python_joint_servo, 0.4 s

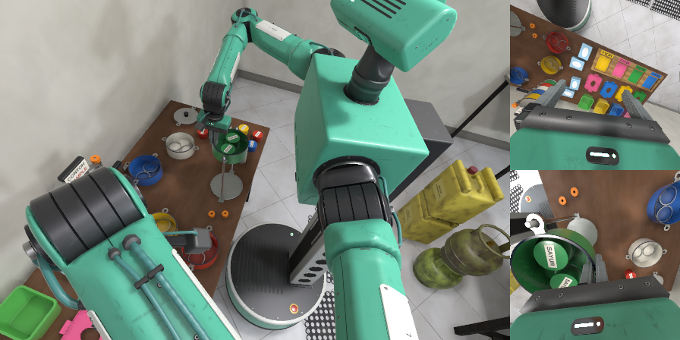R joints 85 50 -103 132 -103 79 4, 405 -183 1030, -1 1 -100, 98 -18 -1, 4. L joints 152 74 -129 119 113 -101 42, 427 403 1313, 1 1 -100, 0 100 1, 110. Torso joints 776. Base. Camera 303 505 1747, -7 -62 -78, -99 -6 13
right.servo_j([1.491, 0.874, -1.797, 2.301, -1.800, 1.383, 0.067])
right.gripper.move(0.004)
left.servo_j([2.657, 1.283, -2.256, 2.079, 1.971, -1.767, 0.734])
left.gripper.move(0.110)
torso.move(0.776)
base.move(0.000, 0.000, 0.000)

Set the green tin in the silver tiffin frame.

right.servo_j([1.409, 0.852, -1.858, 2.248, -1.909, 1.315, 0.065])
right.gripper.move(0.001)
left.servo_j([2.659, 1.282, -2.255, 2.077, 1.974, -1.770, 0.734])
torso.move(0.774)
